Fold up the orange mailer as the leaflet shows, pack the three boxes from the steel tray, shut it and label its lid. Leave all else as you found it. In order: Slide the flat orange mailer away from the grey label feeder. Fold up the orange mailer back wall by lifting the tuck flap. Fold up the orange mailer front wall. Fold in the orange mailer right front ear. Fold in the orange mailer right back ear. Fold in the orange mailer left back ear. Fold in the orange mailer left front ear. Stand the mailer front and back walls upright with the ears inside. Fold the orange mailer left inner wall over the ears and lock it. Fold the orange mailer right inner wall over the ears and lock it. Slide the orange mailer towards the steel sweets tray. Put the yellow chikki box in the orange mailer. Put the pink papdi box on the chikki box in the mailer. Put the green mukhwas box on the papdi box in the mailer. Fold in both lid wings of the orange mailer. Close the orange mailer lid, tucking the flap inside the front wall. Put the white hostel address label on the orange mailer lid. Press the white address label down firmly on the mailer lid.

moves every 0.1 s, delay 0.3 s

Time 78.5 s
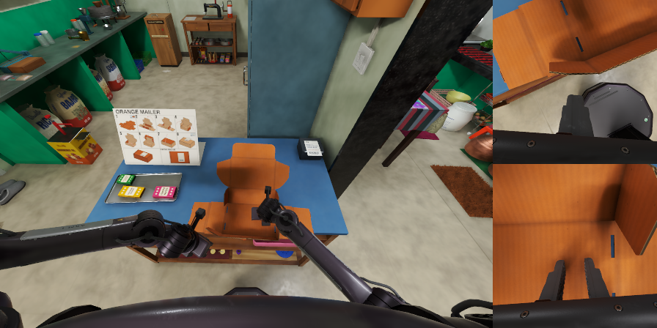C550 R515692338500595532600500500025e570623251 L459673306517594528587499451000e377577269 E500550

L502522509499483496500
L502524511499483496500
L501523512499484496500
L501514507500490497500
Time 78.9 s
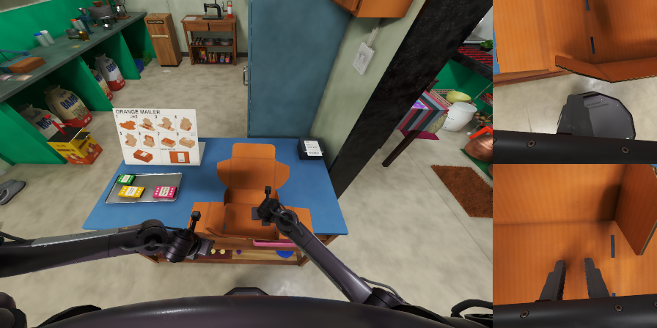C550 R515692338500595531600500500025e570623251 L459681307516594531597491476000e378581267 E500550

hold
hold
L500499500500500500500
hold
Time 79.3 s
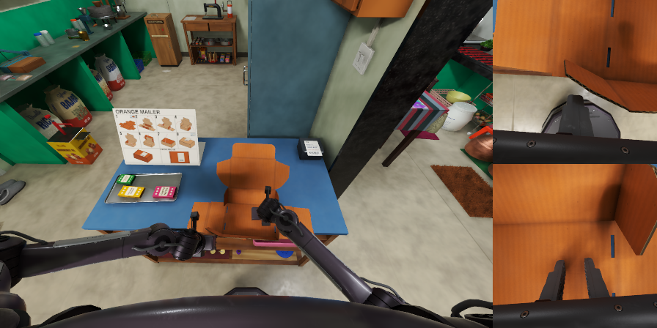C550 R515692338500595531600500500025e570623251 L459689311515593533599486494000e382587268 E500550

L500500503
L501500516
L502499530e508501514
L505499532e511502517
L510499527e513505515
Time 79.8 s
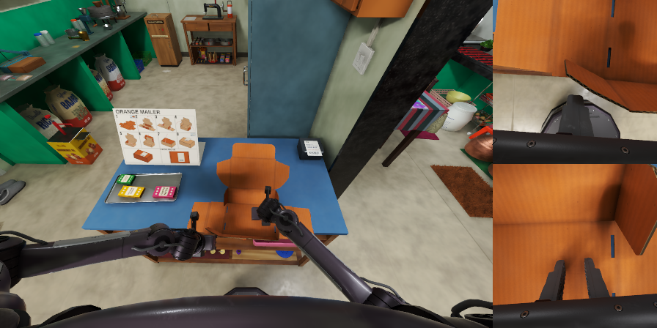C550 R515692338500595532600500500025e570623251 L459689311515593533599486495000e382587268 E500550

L516500522e516508515
L522499519e518509516
L526499513
L526499506
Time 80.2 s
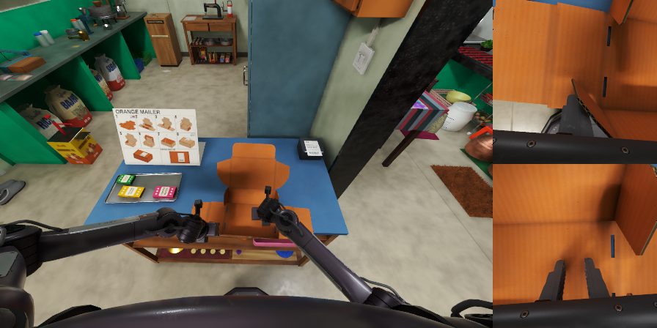C550 R515692338500595531600500500025e570623251 L461689324515593533599486494000e387589274 E500550

L527500498
L529500491
L526503480
L521505473e509508499
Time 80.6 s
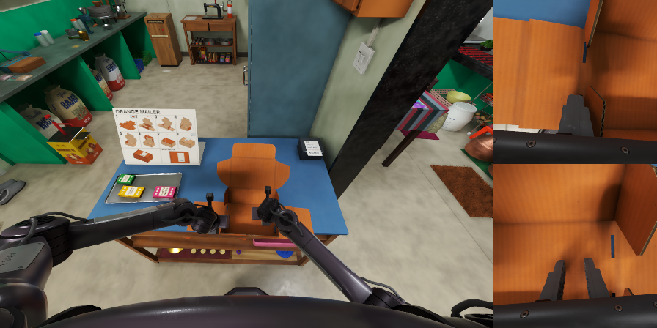C550 R515692338500595532600500500025e570623251 L471689330515593533599486494000e394593280 E500550

L512504480e504504500
L505501495
L500499509
L500496520500500502500
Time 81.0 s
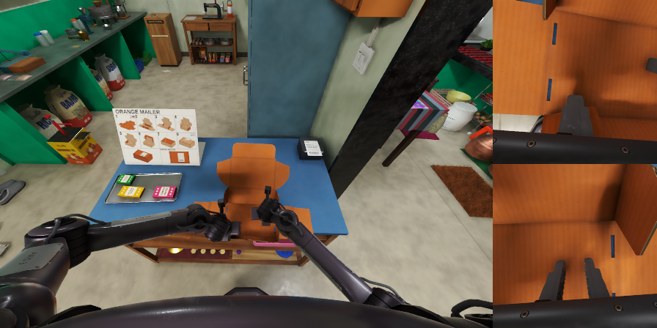C550 R515692338500595532600500500025e570623251 L482690322514593533599487495000e400598281 E500550

L500493527
L501493526500500502500
L500496516
hold
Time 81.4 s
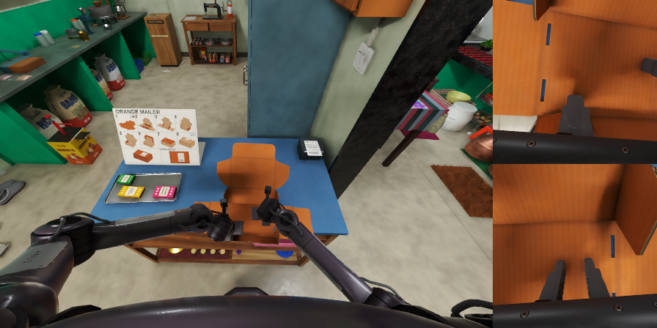C550 R515691338500595532600500500025e570623251 L483689325514593534599487495000e402598282 E500550

hold
hold
L499486509497506504500e505492511
L497472518495513507500e510485520
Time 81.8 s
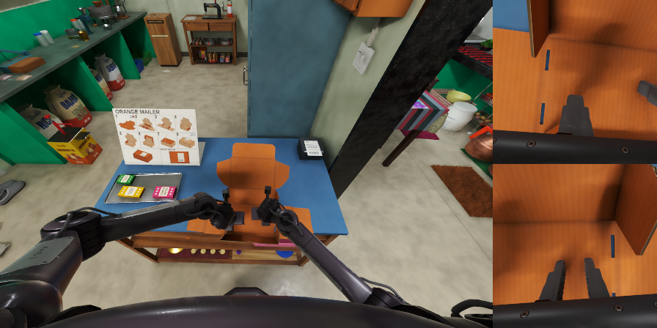C550 R515691338500595532600500500025e570623251 L483687332512593533599489495000e405598285 E500550

L497468521495516507500e510483521
L496473516495516507500e510485519
L496478511496516506500
L496484507496517505500
